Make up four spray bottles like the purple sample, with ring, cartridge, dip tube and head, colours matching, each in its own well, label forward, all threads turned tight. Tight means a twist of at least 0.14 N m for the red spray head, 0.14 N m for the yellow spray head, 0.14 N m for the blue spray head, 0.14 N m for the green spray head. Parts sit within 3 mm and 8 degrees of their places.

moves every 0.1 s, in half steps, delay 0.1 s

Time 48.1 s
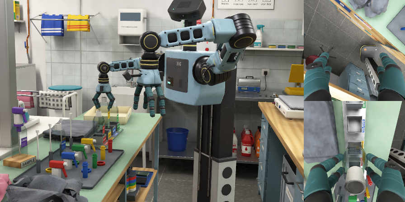C510 R435603798500600500599500484050t519469630i519535631m481534631r481468631e510538810 L499562566500600500457500590112t519566631i519434631m481434631r481566631e574497579

R500524500
R502530500
R502538500
R502546500
R502554498e488508498
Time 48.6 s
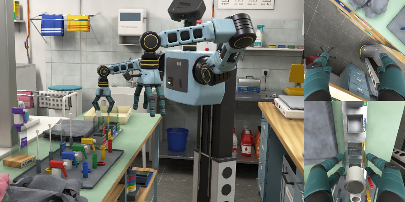C510 R435609798500600500599500484050t519469630i519535631m481534631r481468631e509538810 L499562566500600500457500590112t519566631i519434631m481434631r481566631e574497579

R502556500
R502544500
R504528501
hold
hold
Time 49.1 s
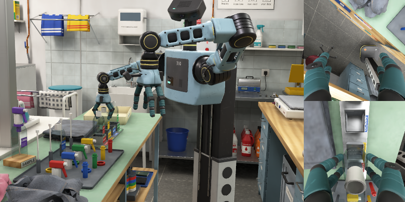C510 R435618798501600500599499484050t519469630i519535631m481534631r481468631e507539809 L499562566500600500457500590112t519566631i519434631m481434631r481566631e574497579

hold
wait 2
Rt500508499i500487498m500486498r500513498
R500498498t500499500i500499500m500499500r500499500
R501494484t500498500i500502500m500502500r500498500
R498492465t500496500i500504500m500504500r500496500
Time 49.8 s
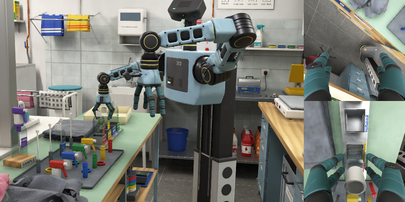C510 R435618798500600500599500484051t519468631i519535631m481535631r481467631e507539809 L499562566500600500457500590112t519566631i519434631m481434631r481566631e574497579

R493484436t500489500i500510500m500510500r500489500
R488476408498502500500t500476500i500523500m500523500r500476500
R484468387t500479500i500519500m500519500r500479500
R481464372500504500500t500487500i500512500
R474462367500504500500i500504499m500504499
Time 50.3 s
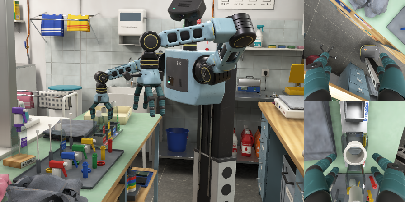C510 R433615785500600500599500483090t519447631i519553632m481553632r481449632e502538809 L499562566500600500457500590112t519566631i519434631m481434631r481566631e574497579

R470462364500504500500
R464462365498504500500
R461462367498504500500
R457462368498504500500
R451460369
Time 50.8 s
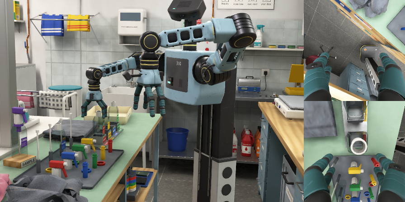C510 R426607758501600500598499480098t519443631i519557631m481557631r481443631e486538804 L499562566500600500457500590112t519566631i519434631m481434631r481566631e574497579

R447460370500504502500
R442460371e399482418 Le500500500
R440462375500504502500
R433466378
R429476379500504502500
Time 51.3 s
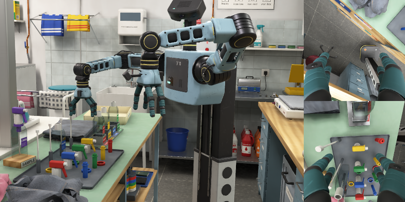C510 R415600733501600500597499478098t519443631i519557631m481557631r481443631e465535789 L499562566500600500457500590112t519566631i519434631m481434631r481566631e574497579

R424488380498504502500
R422498384498504502500
R422504392498504502500
R433508410
R449512434499502504500
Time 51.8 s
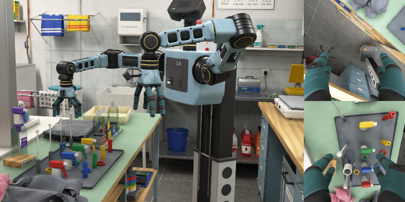C510 R399597709501600500597499475098t519443631i519557631m481557631r481443631e450534766 L499562566500600500457500590112t519566631i519434631m481434631r481566631e574497579

R468512462
R483508483
R492506497
hold
R500502502
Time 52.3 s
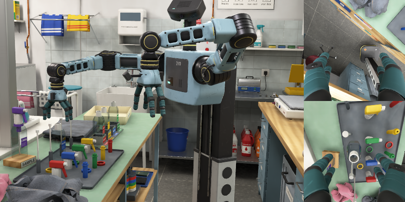C510 R392599700500600500597500474098t519443631i519557631m481557631r481443631e446535754 L499562566500600500457500590112t519566631i519434631m481434631r481566631e574497579

hold
hold
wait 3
R503498505
hold
hold
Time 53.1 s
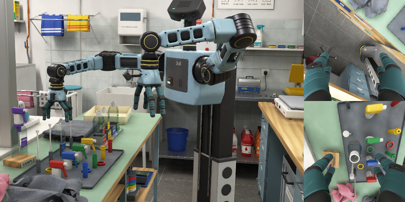C510 R392600700500600500597500474098t519443631i519557631m481557631r481443631e446535754 L499562566500600500457500590112t519566631i519434631m481434631r481566631e574497579

hold
hold
R502510502t500512500i500487500m500488500r500512500
R502522502
R502546502500498500500t500512500i500488500m500488500r500512500
R502568502500496500500t500512500i500488500m500488500r500511500
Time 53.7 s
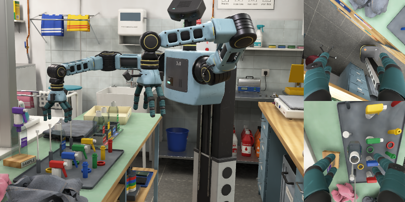C510 R392601700500600500597500474082t519451631i519549631m481550631r481450631e447536754 L499562566500600500457500590112t519566631i519434631m481434631r481566631e574497579

R504590501t500512500i500488500m500488500r500512500
R504596503t500512500i500488500m500488500r500512500
R504580501t500510500i500488500m500488500r500512500
R502552502t500505500i500495500m500495500r500505500
R502526502t500500499i500500499m500499500r500505500
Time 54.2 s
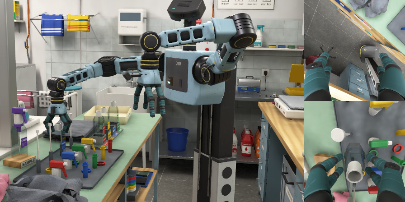C510 R392617700500600500597500476050t519468631i519534631m481534631r481466631e446543751 L499562566500600500457500590112t519566631i519434631m481434631r481566631e574497579

R504520503500498500500t500507499i500490499m500491499r500509499
Rt500514497i500480496m500481496r500519496
Rt500520496i500471493m500472493r500527493
hold
Rt500518496
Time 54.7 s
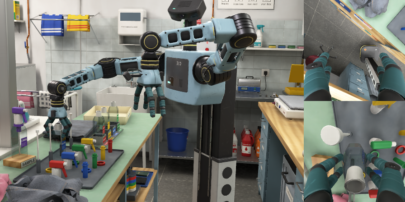C510 R392619700500600500597500476050t519468631i519534631m481534631r481467631e446544751 L499562566500600500457500590112t519566631i519434631m481434631r481566631e574497579

R502502502
R502488502e500486500
R502468502
R502432502
R506402503
